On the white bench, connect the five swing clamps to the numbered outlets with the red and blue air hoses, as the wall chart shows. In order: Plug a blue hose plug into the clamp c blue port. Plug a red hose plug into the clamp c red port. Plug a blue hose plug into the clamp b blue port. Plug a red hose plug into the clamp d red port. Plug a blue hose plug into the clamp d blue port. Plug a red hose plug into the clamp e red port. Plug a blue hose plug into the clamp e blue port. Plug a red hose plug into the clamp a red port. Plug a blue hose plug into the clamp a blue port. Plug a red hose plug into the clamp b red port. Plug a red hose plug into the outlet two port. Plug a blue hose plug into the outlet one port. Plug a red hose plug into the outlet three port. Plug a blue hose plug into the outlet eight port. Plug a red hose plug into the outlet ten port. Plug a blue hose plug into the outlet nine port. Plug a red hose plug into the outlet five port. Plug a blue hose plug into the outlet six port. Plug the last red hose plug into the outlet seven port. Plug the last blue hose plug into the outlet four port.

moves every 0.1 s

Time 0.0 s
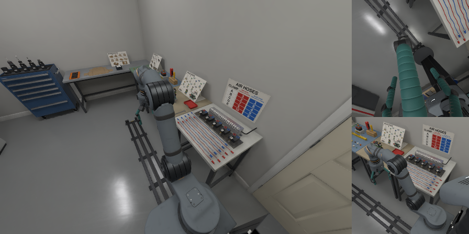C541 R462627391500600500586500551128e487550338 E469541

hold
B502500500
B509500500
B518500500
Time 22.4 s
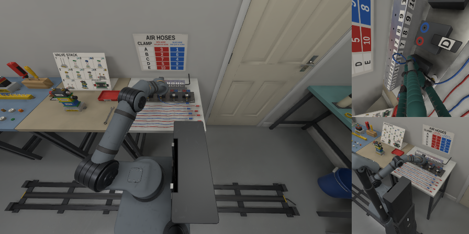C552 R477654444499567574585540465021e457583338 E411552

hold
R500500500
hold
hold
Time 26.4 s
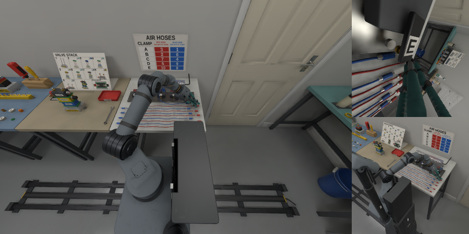C552 R543666412571571499537465586022e470585365 E411552

R501506500
hold
hold
R501502500500500500490
R501502500500500500490e499504498
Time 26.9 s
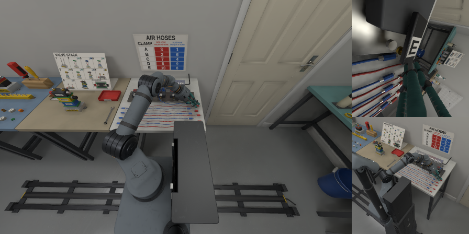C552 R543666412571570499537464586022e470586365 E411552

R501502500500500500490
R501502501500500500482
hold
R500501500
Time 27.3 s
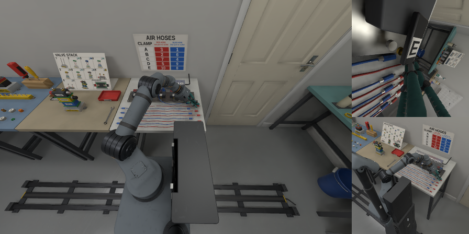C552 R543667412571570499537464586015e470587365 E411552

hold
hold
R500491500
R500479500500500501500
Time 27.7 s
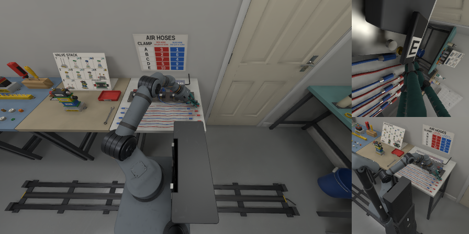C552 R543666412571570499537464586015e469586365 E411552

R497466500503503504500
R493459499508508508500
R480460498512513513500
R468465497516516516500
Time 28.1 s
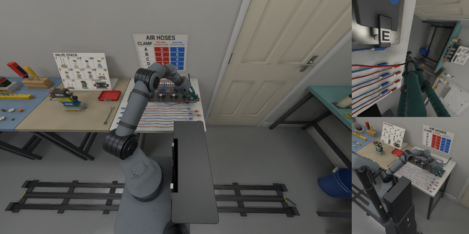C552 R539650411563578500550460577015e469573360 E411552

R459471498518517517500
R455475497518518518500
R453480497517518519500
R452484497517518519500
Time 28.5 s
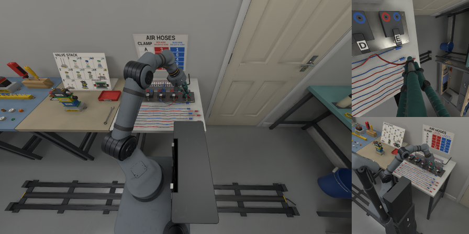C552 R520638411542590510577459549015e465562350 E411552

R450486497518518518500
R449488497518517518500
R448490497517517518500
R449492499517517518500
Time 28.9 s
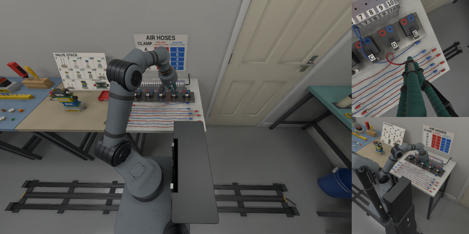C552 R498633410522594527595473517015e457554337 E411552

R449493505518517518500
R451493511518517518500
R457494522517517518500
R465495534517517518500
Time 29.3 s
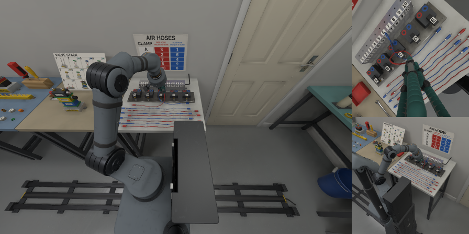C552 R477630415507588548599499487015e450551327 E411552

R476498544518517518500
R484502548519517517500
R489513548517515515500e502530516
R492525545514511511500
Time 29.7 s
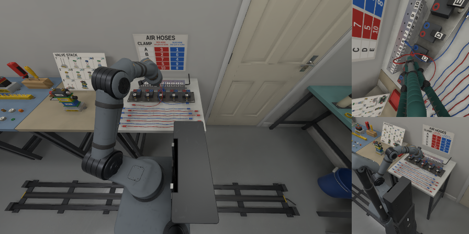C552 R469632434501574567590529466015e449559332 E411552

R494534533508506506500
R497535519
R498529509
R499521503
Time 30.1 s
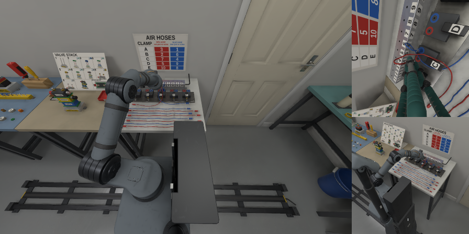C552 R467645444501570572586536463015e450571339 E411552

R499512500
hold
hold
hold
hold
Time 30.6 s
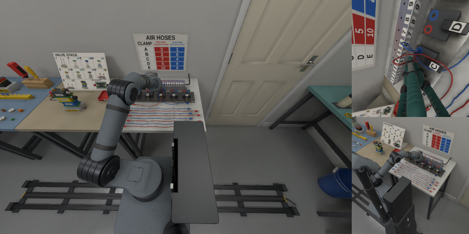C552 R467648444501570572586536464015e450573339 E411552

R501502501
R501505501501500501500
R501506501
R500506500
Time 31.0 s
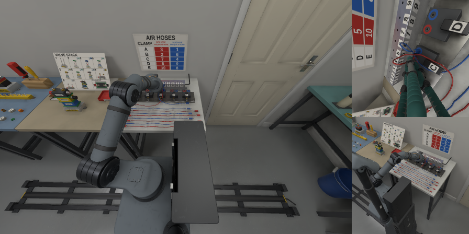C552 R468650444500569572586537464015e451575339 E411552

R499505500
R500506500
R500506500
R500506500
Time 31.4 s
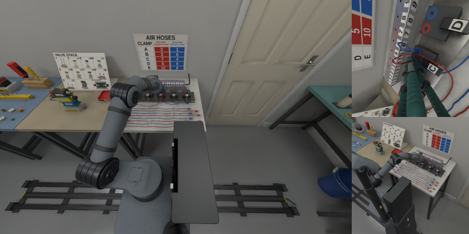C552 R468652445500569573586537464015e451577339 E411552

R500507500
R500508499
R500510499
R500512499
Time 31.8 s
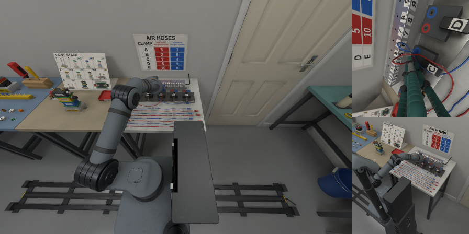C552 R468653445500568574586537465015e451579339 E411552

R500513499
R500515499
R500517499
R500519499
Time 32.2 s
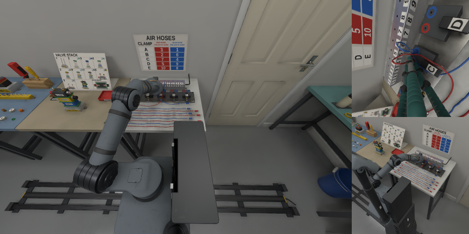C552 R468654445501567575586538465015e451581339 E411552

R500521499
R500521500
R500522498
R500502502500500500500
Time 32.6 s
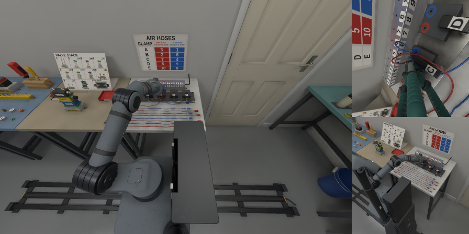C552 R468655445501566575586538466015e451583339 E411552

hold
hold
hold
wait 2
R500500502
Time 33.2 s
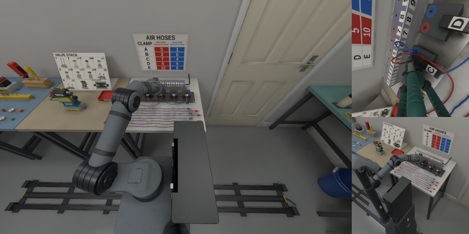C552 R468655445501566575586538466015e451582338 E411552

R500498502
hold
hold
R500499501501500500510
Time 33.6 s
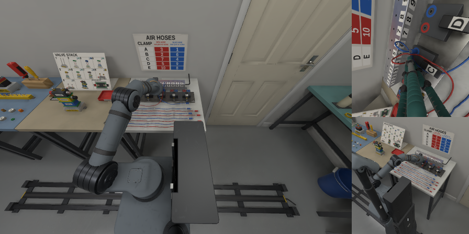C552 R468655444501567574586538466015e451582338 E411552

R500499500500500500505
R500500500500500500500
hold
hold
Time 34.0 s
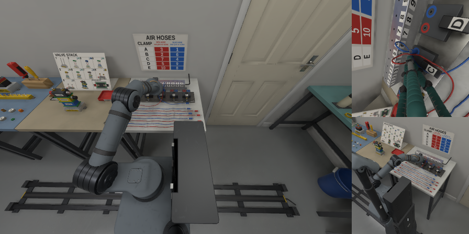C552 R468654444501567575586538466020e451582338 E411552

hold
hold
hold
R500493493
R499485485499501501500
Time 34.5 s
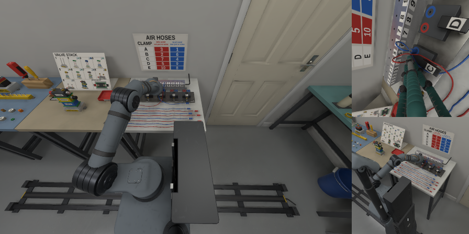C552 R468653442501567575586538465021e451581336 E411552

R497476478496504504500
R493472475491508509500
R486472478486512514500
R480475481482516517500e493458507
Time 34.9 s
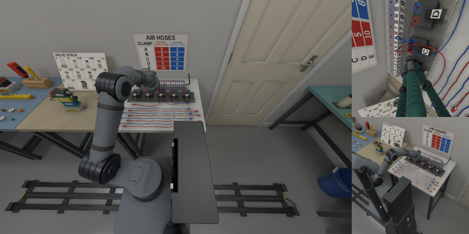C552 R462641433499576565573545449022e448562333 E411552

R478477483480518519500e495474509
R477479483480518519500e499485512
R475484483480518519500
R472490484480518519500
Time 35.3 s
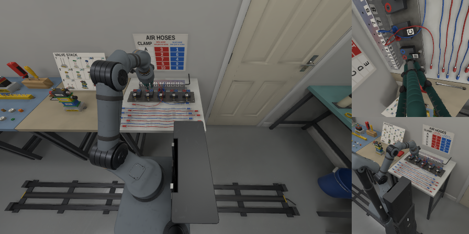C552 R452633425490590542543542420022e447554337 E411552

R471496483481518519500
R471502483481518520500
R471507483481518520500
R472511484481517520500
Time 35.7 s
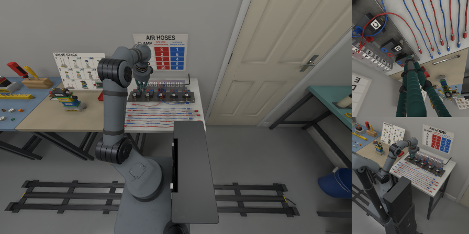C552 R439634418472593521508525403022e448556344 E411552

R473513485481517520500
R474516486481518520500
R475518488481518519500
R477520489482517519500
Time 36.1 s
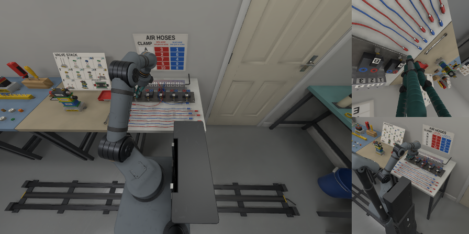C552 R428641413449586507479495402022e452562351 E411552

R477522490482517519500
R478524490483517519500
R478526491487513514500
R478526491492507508500
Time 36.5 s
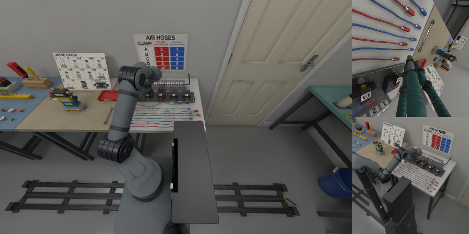C552 R418652408431572502464467413022e456570357 E411552

R481522493497503503500
R487517495
R495509497
hold
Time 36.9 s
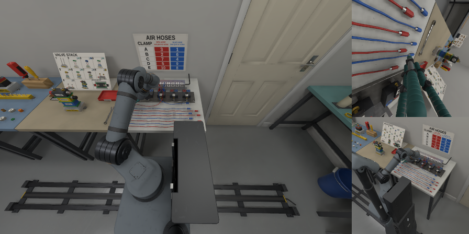C552 R413658407430571502463465414022e453573357 E411552

hold
R500499500500500500500
R497501500
R484507499
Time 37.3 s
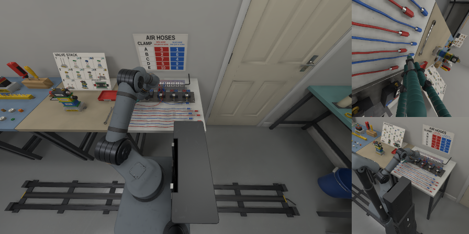C552 R412658407430571502463465414022e453573357 E411552

R471513499500499500500
R469515499
R478515500
R490512500
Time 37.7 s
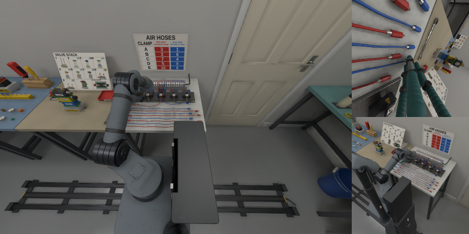C552 R401665406430571501464465414022e447577358 E411552

R497509500
R500505500
hold
hold
R500503500500500500490
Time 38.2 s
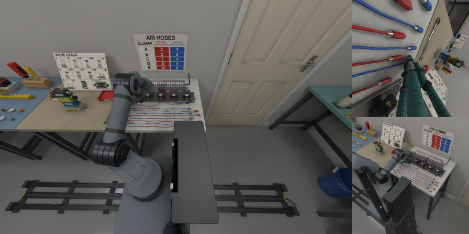C552 R401666406429571501464465414022e446578359 E411552

R500503500500500500490
R500503500500500500490
R499502501500500500482
hold
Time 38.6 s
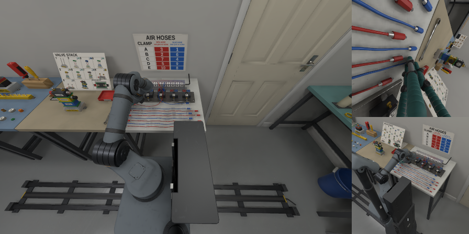C552 R401666406429570501464465414015e446579359 E411552

hold
hold
hold
R499490501
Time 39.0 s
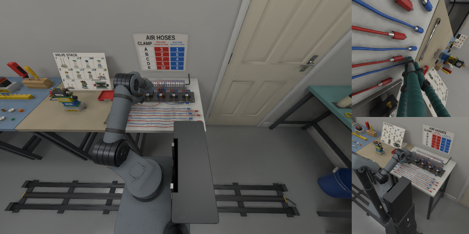C552 R401666406429571501464465414015e446579359 E411552

R500478501501499499500
R505467499505494494500
R511462499510489489500
R518461500515485485500
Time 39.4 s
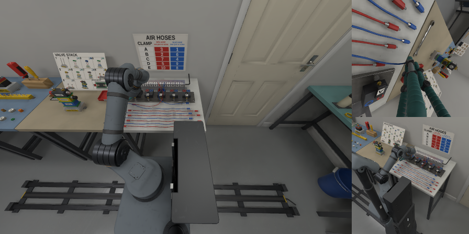C552 R404652406438578502470479407015e444569353 E411552

R525464500517483482500
R530467501517481481500
R533470501518481481500
R537475502518481481500
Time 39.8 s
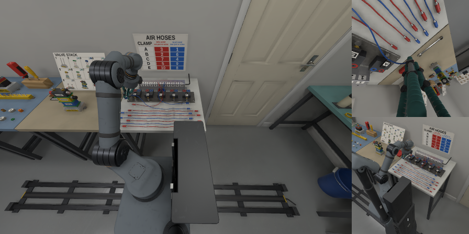C552 R417638407459591512495511401015e442557342 E411552

R540479501518481480500
R543484503518482480500
R543487505518482480500
R541490513518481480500
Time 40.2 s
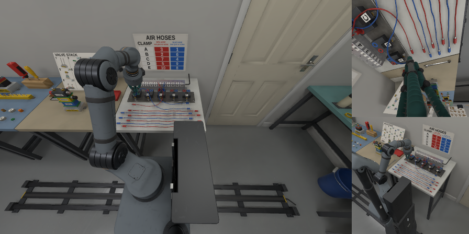C552 R435631409481594530528534410015e441550331 E411552

R537491522518481480500
R529494532518482480500
R521496539519482480500
R513499543519482480500
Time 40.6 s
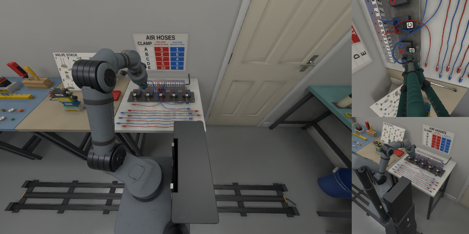C552 R447628423497586551562541434015e441549328 E411552

R509503545520482481500
R506514545519482482500e498519513
R505525541517484484500e500528517
R504533530512491490500e500533516
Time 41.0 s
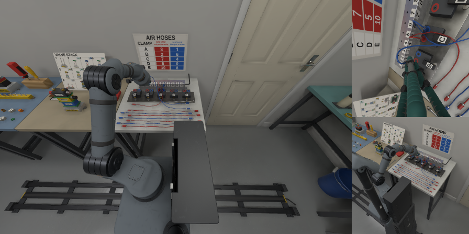C552 R450636441502571570585536462015e441557335 E411552

R503536518506497496500
R501530509
R500523504
R499513501
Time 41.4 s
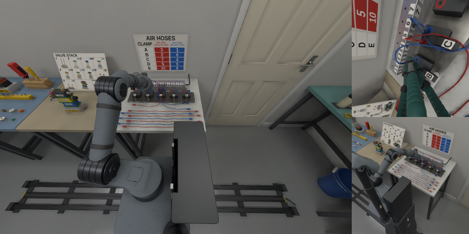C552 R450649444502569572586535464015e441570339 E411552

hold
hold
hold
hold
R500502500
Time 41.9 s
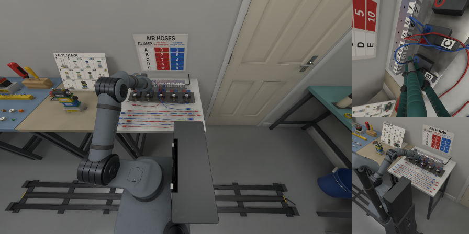C552 R450649444502569572586536464015e441571339 E411552

R500505500
R500506501
R500506501
R500506500499500500500
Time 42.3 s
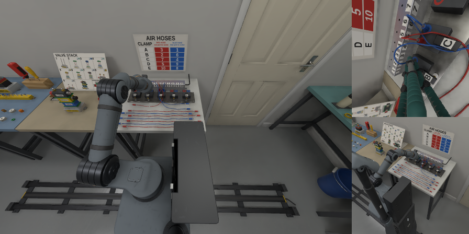C552 R450652445502569572586535464015e441573340 E411552

R500505500
R500505500
R500506499
R500507499
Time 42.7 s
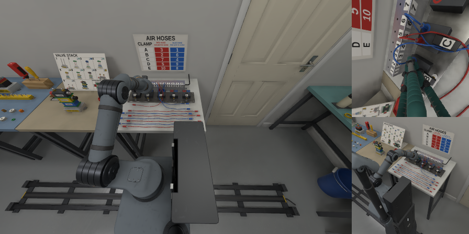C552 R450653445502569572586536464015e441574340 E411552

R500508499
R500510499
R500512499
R500513499
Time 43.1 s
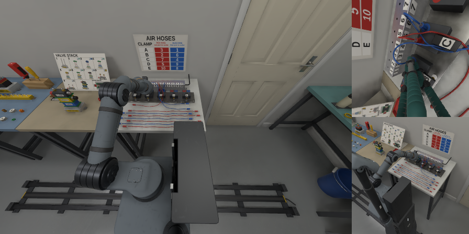C552 R450654445502568573586536464015e441576340 E411552

R500515499
R500517499
R500519498
R500520499
